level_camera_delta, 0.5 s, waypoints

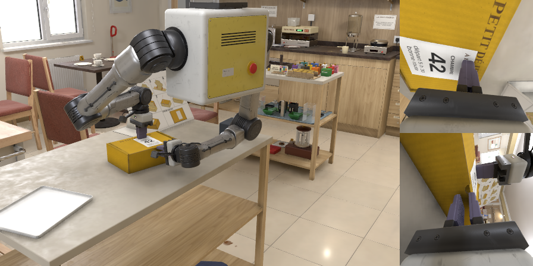R -147 594 1559, -64 15 75, -10 -99 11, 13. L -243 572 1670, 0 100 0, -65 0 76, 0. Base. Camera 665, 0 32 95, 100 0 0

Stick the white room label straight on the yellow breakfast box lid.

R496502505500500500500 L501503499500500500500
